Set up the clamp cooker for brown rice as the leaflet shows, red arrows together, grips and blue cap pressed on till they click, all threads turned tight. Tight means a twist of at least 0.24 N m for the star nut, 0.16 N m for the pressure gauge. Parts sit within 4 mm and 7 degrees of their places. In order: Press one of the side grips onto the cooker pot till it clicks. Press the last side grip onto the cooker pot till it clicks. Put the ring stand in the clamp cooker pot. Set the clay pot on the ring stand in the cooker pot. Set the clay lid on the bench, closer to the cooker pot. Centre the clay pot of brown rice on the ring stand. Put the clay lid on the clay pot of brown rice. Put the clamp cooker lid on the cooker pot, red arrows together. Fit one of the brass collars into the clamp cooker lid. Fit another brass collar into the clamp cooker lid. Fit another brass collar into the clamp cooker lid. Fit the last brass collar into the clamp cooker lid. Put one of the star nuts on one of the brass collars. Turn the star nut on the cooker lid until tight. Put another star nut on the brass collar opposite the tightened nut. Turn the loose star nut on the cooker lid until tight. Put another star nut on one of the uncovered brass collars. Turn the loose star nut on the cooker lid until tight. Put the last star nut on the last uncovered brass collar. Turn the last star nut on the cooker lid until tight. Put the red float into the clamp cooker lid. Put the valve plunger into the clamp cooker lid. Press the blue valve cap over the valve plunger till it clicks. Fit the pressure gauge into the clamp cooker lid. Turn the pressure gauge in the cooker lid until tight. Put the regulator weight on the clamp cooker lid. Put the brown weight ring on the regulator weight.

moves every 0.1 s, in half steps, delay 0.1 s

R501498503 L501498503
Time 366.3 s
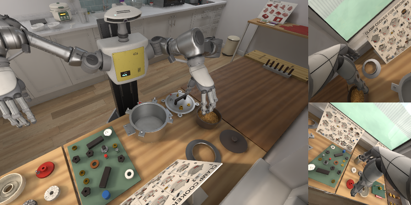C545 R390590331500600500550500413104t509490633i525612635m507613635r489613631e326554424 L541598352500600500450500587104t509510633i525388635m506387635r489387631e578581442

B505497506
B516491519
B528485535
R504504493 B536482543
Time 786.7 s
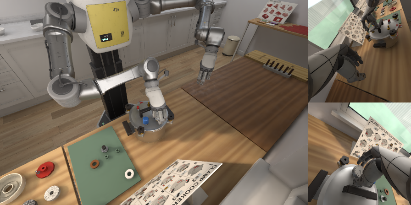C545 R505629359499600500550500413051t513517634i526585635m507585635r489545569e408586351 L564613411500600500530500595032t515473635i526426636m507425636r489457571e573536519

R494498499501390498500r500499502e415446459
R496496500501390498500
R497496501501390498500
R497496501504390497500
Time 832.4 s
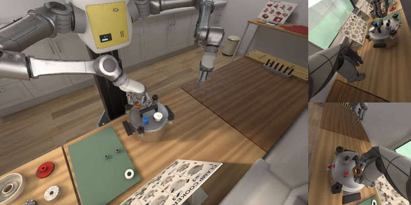C545 R482618372499600500600501499032t515526634i525575636m507575635r489546560e376548340 L564613411500600500530500595032t515473635i526426636m507425636r489457571e573536519

R546502554501490498500t500512497
R525512534500494500500t500512497
R508510515t500512498
Rt500512498
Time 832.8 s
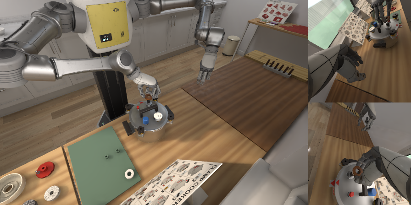C545 R493619384499600500600501507032t515526634i525575636m507575635r489546560e391552340 L564614411500600500530500595032t515473635i526426636m507425636r489457571e573536519

Rt500512498i500494498
R496498498501500498500t500512497
Rt500512497
R497500501t500512497i499495499
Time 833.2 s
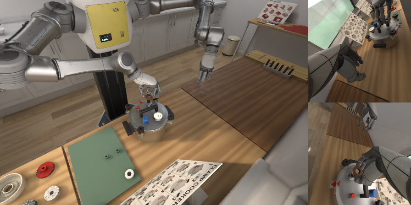C545 R493619384500600500600500507032t514526634i526575635m507574635r489546560e391552340 L564613411500600500530500595032t515473635i526426636m507425636r489457571e573536519

Rt500512498
R495502502t500512498
R493508501t500512498e500500500
R493516501t500512498
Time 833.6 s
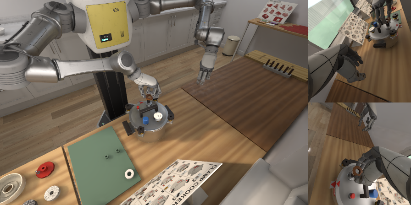C545 R493620384500600500600500507032t515526634i526575635m507574635r489546560e390553340 L564614411500600500530500595032t515473635i526426636m507425636r489457571e573536519

R496522500t500512497
R497528501t500512497
R497528501t500512497
R497528501t500512498
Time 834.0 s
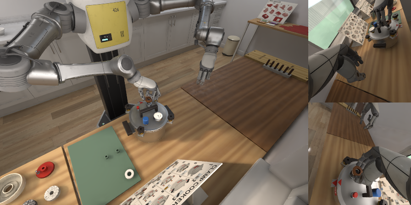C545 R492625384500600500600500507032t515526634i526575635m507574635r489546560e390557340 L564613411500600500530500595032t515473635i526426636m507425636r489457571e573536519

R496524503t500512498
R496514503t500512498
Rt500512497
Rt500512497
